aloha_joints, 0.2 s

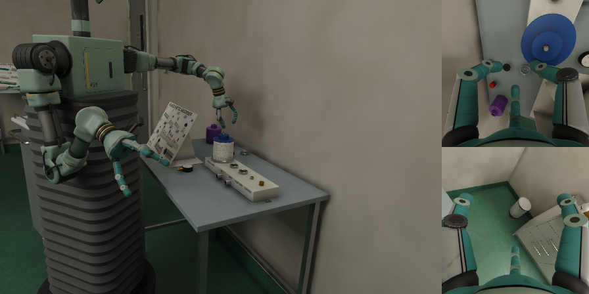R joints 4 -1 9 139 29 -95 113, 496 -275 239, 88 -12 -46, -11 -99 5, 142, tips 0 -82 147, 71 41 147, -71 41 147. L joints 82 75 -91 113 -142 96 -84, 453 465 227, 22 20 -95, -6 -97 -22, 53, tips 0 36 146, 29 -16 146, -30 -17 146. Torso joints 485. Base. Camera 957 -920 547, -34 89 -29, 93 37 5
[1.427, 1.309, -1.582, 1.968, -2.483, 1.682, -1.457, 0.37, 0.000, 0.036, 0.146, 0.029, -0.016, 0.146, -0.030, -0.017, 0.146, 0.067, -0.025, 0.156, 2.418, 0.504, -1.658, 1.972, 1.00, 0.000, -0.082, 0.147, 0.071, 0.041, 0.147, -0.071, 0.041, 0.147, 0.485, 0.000, 0.000, 0.000]

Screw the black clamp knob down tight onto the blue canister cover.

[1.317, 1.384, -1.520, 1.921, -2.489, 1.553, -1.022, 0.20, 0.000, 0.024, 0.143, 0.016, -0.009, 0.142, -0.017, -0.009, 0.142, 0.068, -0.024, 0.157, 2.416, 0.504, -1.657, 1.972, 1.00, 0.000, -0.082, 0.147, 0.071, 0.041, 0.147, -0.071, 0.041, 0.147, 0.485, 0.000, 0.000, 0.000]
